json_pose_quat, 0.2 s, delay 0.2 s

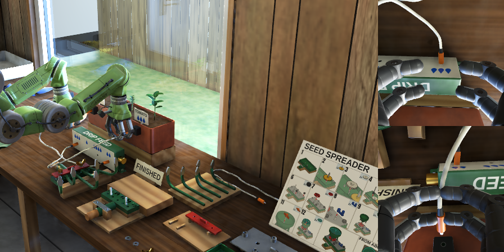R 608 -154 954, -1 1 -100, 1 100 1, 0, tips 18 -7 130, 18 7 129, -18 10 128, -18 -11 128. L 540 102 943, 13 -2 -99, 0 100 -2, 41, tips 18 29 130, 18 -29 130, -18 -29 130, -18 27 130. Base. Camera -472 -1644 1798, 64 66 -40, 72 -69 2
{"right": {"position": [0.608, -0.154, 0.954], "rotation": [0.006, -0.006, -1.000, -0.003], "gripper": 0.000, "thumb": [0.018, -0.007, 0.130], "index": [0.018, 0.007, 0.129], "middle": [-0.018, 0.010, 0.128], "ring": [-0.018, -0.011, 0.128]}, "left": {"position": [0.540, 0.102, 0.943], "rotation": [0.063, 0.001, 0.998, -0.010], "gripper": 0.041, "thumb": [0.018, 0.029, 0.130], "index": [0.018, -0.029, 0.130], "middle": [-0.018, -0.029, 0.130], "ring": [-0.018, 0.027, 0.130]}, "base": [0.000, 0.000, 0.000]}

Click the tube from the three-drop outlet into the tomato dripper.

{"right": {"position": [0.607, -0.154, 0.954], "rotation": [0.005, -0.006, -1.000, -0.002], "thumb": [0.019, 0.015, 0.111], "index": [0.018, -0.025, 0.100], "middle": [-0.018, -0.020, 0.104], "ring": [-0.018, 0.019, 0.103]}, "left": {"position": [0.550, 0.105, 1.010], "rotation": [0.216, -0.002, 0.976, -0.032], "index": [0.018, -0.028, 0.130], "ring": [-0.018, 0.029, 0.131]}}
